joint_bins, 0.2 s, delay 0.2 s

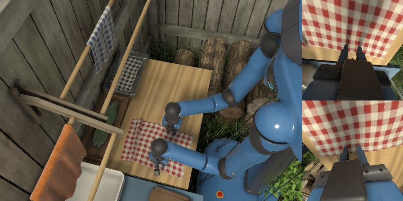R joints -35 15 93 0 -107 -52, 447 36 27, 1 0 -100, 100 -6 1, 29. L joints 2 5 106 0 -111 -96, 458 232 28, 1 0 -100, -100 6 -1, 28. Torso joints 667. Base. Camera 300 699 1423, 19 -50 -85, -96 -28 -5

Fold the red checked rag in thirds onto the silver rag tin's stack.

128 128 127 128 128 128 78 128 128 127 128 128 128 77 128 128 128 128
